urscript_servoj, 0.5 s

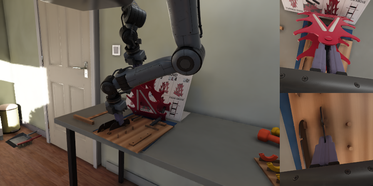R joints 25 12 -98 87 -14 -75 -69, 236 46 48, 33 -1 -94, 0 -100 1, 2. L joints 95 -9 -127 120 -76 -38 43, 351 15 285, 52 1 -85, 1 -100 0, 10. Torso joints 651. Base. Camera -415 -477 400, 82 52 -24, 54 -84 4
servoj([0.4311, 0.2037, -1.7039, 1.5188, -0.2513, -1.3094, -1.1993]) # right
rq_move(249) # right
servoj([1.6617, -0.1505, -2.2090, 2.0942, -1.3235, -0.6591, 0.7510]) # left
rq_move(227) # left
set_torso([0.651])
set_base([0.000, 0.000, 0.0000])

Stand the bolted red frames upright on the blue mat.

servoj([0.4348, 0.1967, -1.7290, 1.5210, -0.2293, -1.3231, -1.1824]) # right
rq_move(255) # right
servoj([1.6625, -0.1492, -2.2092, 2.0925, -1.3245, -0.6580, 0.7491]) # left
rq_move(198) # left
